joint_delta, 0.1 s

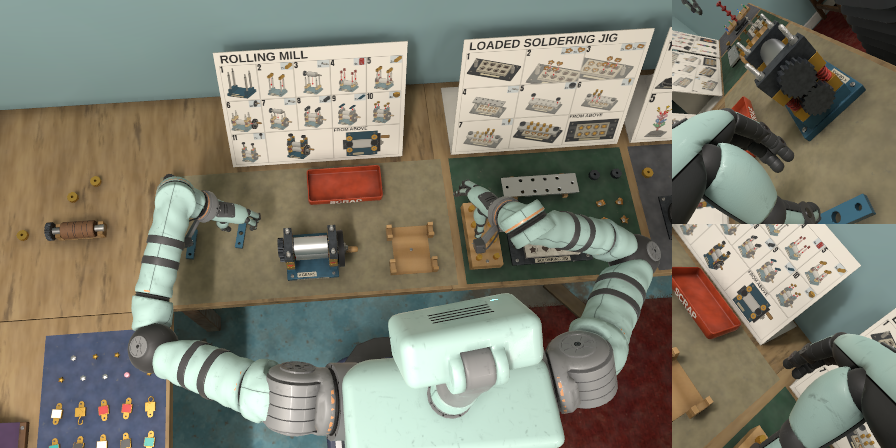R joints 54 52 -28 140 98 -124 105, 409 -130 204, -2 9 -100, 97 26 1, 81, tips 12 -10 103, 18 88 104, 4 88 105. L joints 32 67 -15 89 138 -103 -39, 457 355 91, 0 -1 -100, -5 100 -1, 40, tips 13 -13 104, 18 -66 105, 3 -65 105. Torso joints 226. Base. Camera 15 183 1364, 32 -3 -95, -8 -100 1

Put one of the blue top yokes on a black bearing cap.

R420559608498533535362500t500500500m500500500 L539471467436523429437501t500500500i500501500m500501500 B500500500
